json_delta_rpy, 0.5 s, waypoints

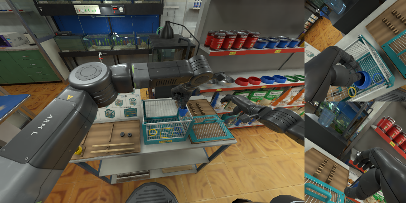R 435 -459 209, 47 1 -88, 88 3 47, 60, tips 15 9 124, 21 84 126, 4 84 126, -12 84 122, -28 87 109. L 416 -190 264, -24 1 -97, -97 -3 24, 0, tips 15 -41 125, 23 -54 125, 6 -52 125, -10 -42 58, -22 -41 53. Base. Head -5 43. Camera 74 -12 628, 73 -6 -68, -9 -100 0

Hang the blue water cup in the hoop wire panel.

{"right": {"position": {"x": -0.1, "y": -0.1, "z": 0.0}, "grip": 0.62, "thumb": {"thumb_x": 0.2, "thumb_y": 0.4, "thumb_z": 0.0}, "index": {"index_x": 0.0, "index_y": 0.2, "index_z": 0.0}, "middle": {"middle_x": 0.0, "middle_y": 0.2, "middle_z": 0.0}, "ring": {"ring_x": 0.0, "ring_y": 0.2, "ring_z": 0.0}, "little": {"little_x": 0.1, "little_y": 0.0, "little_z": 0.0}}, "left": {"position": {"x": -4.3, "y": 1.0, "z": -70.8}, "rotation": {"roll": 0.1, "pitch": 0.5, "yaw": 0.5}, "thumb": {"thumb_x": -1.0, "thumb_y": -8.0, "thumb_z": -3.0}, "index": {"index_x": -0.7, "index_y": 3.3, "index_z": -1.1}, "middle": {"middle_x": 0.0, "middle_y": 4.0, "middle_z": -1.0}, "ring": {"ring_x": 0.0, "ring_y": -1.0, "ring_z": -1.0}, "little": {"little_x": 0.2, "little_y": 0.0, "little_z": -0.6}}, "head": {"pan": 0.0, "tilt": -0.1}}
